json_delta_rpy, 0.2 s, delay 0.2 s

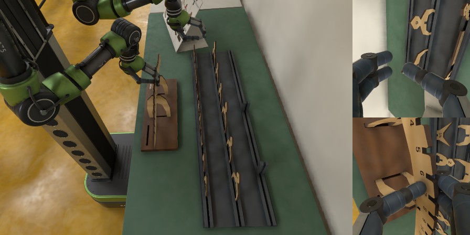R 306 -4 172, 48 1 -87, 87 1 48, 0, tips 0 10 135, 12 23 150, -12 23 150. L 498 203 227, 64 1 -76, -76 -1 -64, 14, tips 0 -2 140, 12 -33 147, -12 -33 147. Base. Camera 451 -653 810, -6 59 -80, 100 0 -7

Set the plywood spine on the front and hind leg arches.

{"right": {"position": {"x": 0.0, "y": 0.2, "z": -5.2}}}
